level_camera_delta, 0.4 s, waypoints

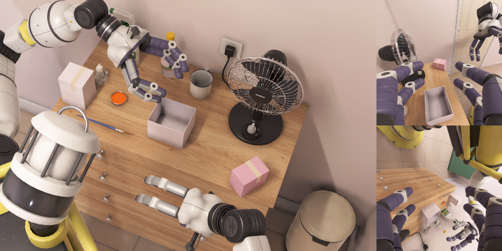R 29 1484 744, -56 66 51, -73 -68 8, 156, tips 29 -91 235, 29 91 235, -29 91 235, -29 -91 235. L 21 1390 1133, 77 37 -52, -58 7 -81, 93, tips 29 60 235, 29 -59 234, -29 -59 234, -29 59 234. Camera 1698, 5 82 57, 100 -6 0

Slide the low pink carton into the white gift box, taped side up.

R500499499500500500501t500500500i500500500m500500500r500500500 L586483437527469538501t500500501i500500500m500500500r500501500
